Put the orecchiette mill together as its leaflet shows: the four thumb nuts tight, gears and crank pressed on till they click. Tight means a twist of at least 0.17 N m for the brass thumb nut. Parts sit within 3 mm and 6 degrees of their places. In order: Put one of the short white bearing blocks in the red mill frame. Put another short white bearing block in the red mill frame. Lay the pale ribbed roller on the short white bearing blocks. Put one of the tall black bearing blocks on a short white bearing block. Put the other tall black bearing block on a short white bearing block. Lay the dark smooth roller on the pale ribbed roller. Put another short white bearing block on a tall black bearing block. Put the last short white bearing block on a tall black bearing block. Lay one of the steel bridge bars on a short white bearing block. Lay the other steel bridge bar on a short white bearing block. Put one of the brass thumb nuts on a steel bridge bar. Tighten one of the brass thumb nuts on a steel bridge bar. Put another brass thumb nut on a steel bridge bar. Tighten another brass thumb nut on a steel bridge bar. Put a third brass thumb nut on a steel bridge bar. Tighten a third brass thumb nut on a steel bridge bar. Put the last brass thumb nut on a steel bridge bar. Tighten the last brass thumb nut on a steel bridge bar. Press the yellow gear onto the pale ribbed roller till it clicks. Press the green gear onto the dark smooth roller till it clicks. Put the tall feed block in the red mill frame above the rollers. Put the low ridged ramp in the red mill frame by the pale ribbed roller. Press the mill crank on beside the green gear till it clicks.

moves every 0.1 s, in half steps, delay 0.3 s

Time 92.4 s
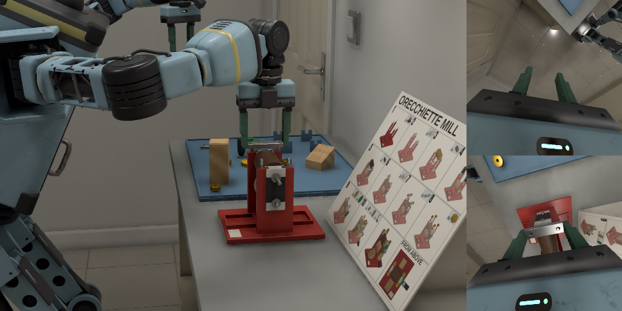C516 R516594597500600501599499513072e459554547 L461571779500600500416500445047e398545814

hold
R500500500
hold
hold
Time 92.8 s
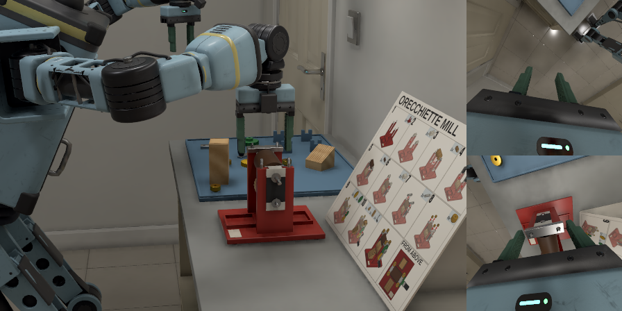C516 R516595597500600501599499513084e459555547 L461571779500600500416500445047e398545814

hold
R500480500
R499460506502500501503
R493452532503502499500
R486462562504506500500
R480490592507508499500e527486529
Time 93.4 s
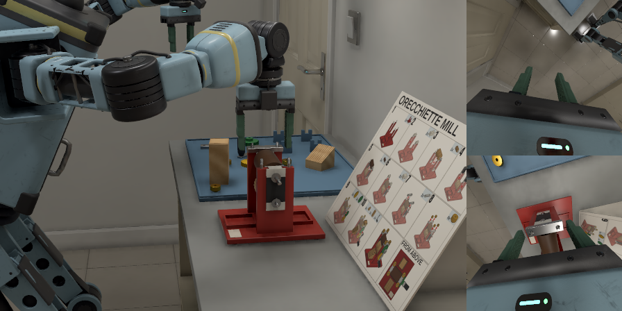C516 R516592597500600502599499513084e459554547 L461571779500600500416500445047e398545814

R476518612510510498500
R474528622510510498500
R473532623509510499500
R473530623509510499500
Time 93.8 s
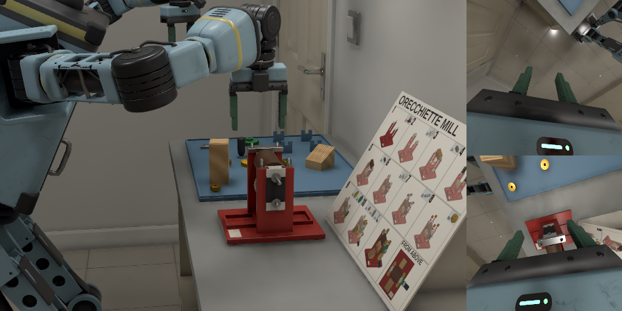C516 R512587613501600506600498508087e463551551 L461571779500600500416500445047e398545814

R471530623512510498500
R473530623512510498500e540512565
R474530622512508498500e537508570
R474530622512508498500e535512576
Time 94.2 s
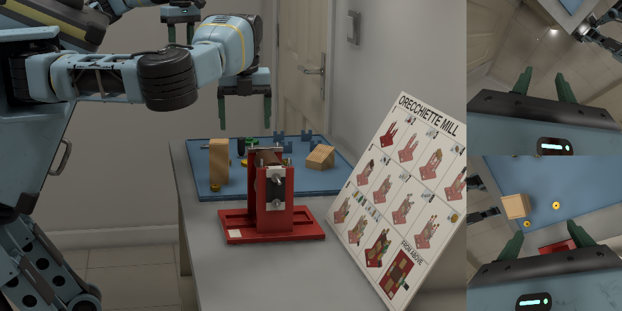C516 R506594640503599512600497500087e472553563 L461571779500600500416500445047e398545814

R472530621511510500500
R471532623511510500500
R474528622512510498500
R474530622512510498500
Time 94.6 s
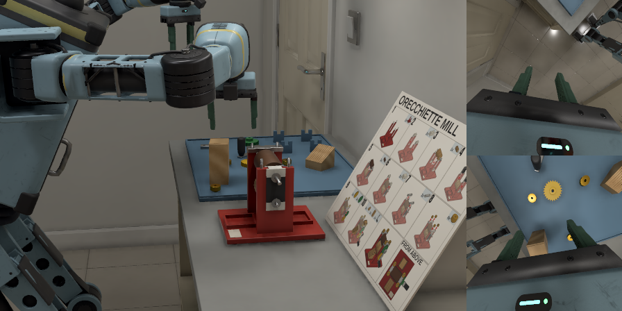C516 R499601667504598519600497493087e480556579 L461571779500600500416500445047e399545814

R474530622511510500500
R474530622511510500500
R475530618510508498500e497514599
R478534602509508499500
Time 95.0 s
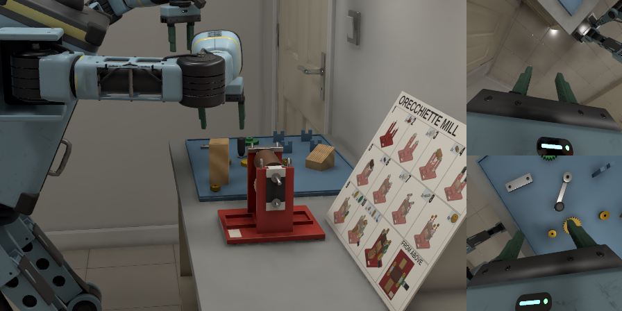C516 R493608693506596527599499485087e484561599 L461571779500600500416500445047e399545814

R484536578507506499500
R494534543
R501528513503500499500
R502516501
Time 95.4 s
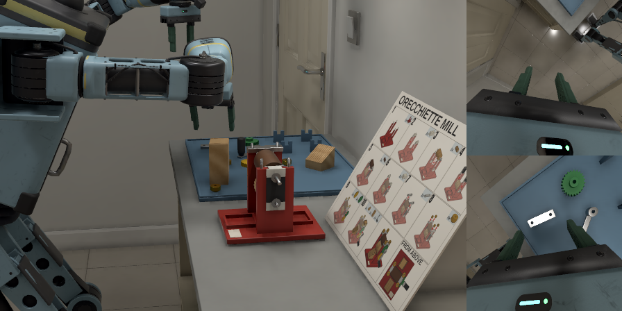C516 R487615717507594532598500478087e484565621 L461571779500600500416500445047e399545814

hold
hold
hold
hold
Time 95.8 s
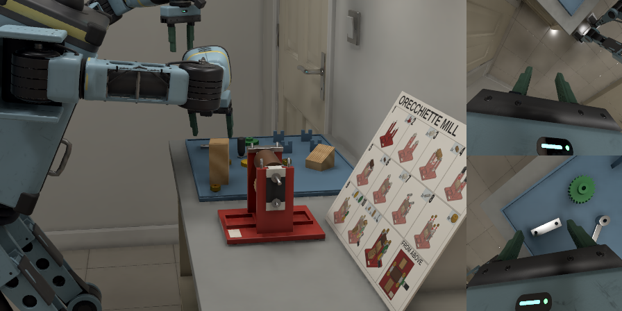C516 R486620721508594534597500478087e482568626 L461571779500600500416500445047e399545814

R502490494500488500500
R502480490500476500500
R502486490500470500500
R501500492499472502500
R500512496499482502500
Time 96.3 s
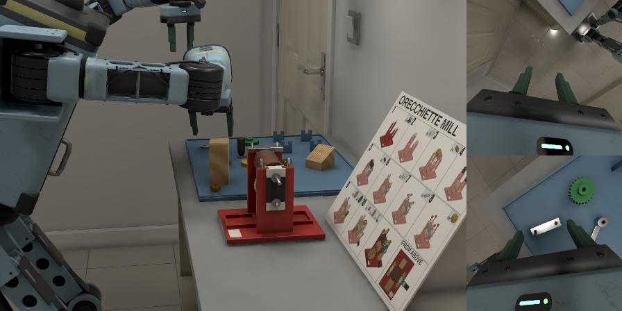C516 R487618720506594534599500484087e482568625 L461571779500600500416500445047e398545814

R500518500
R499514502
hold
hold
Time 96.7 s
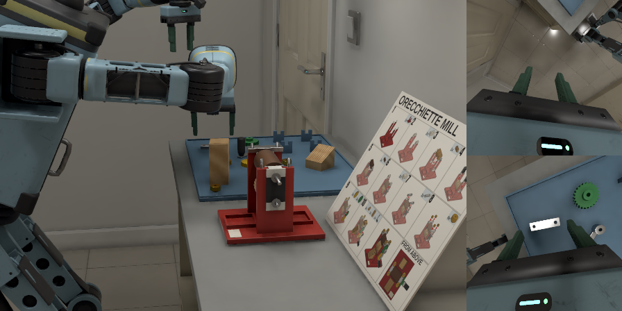C516 R487619719499594534600501501087e483569623 L461571779500600500416500445047e398545814

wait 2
R501514503501502498500
R499528506501504498500
R498534506
R500530504
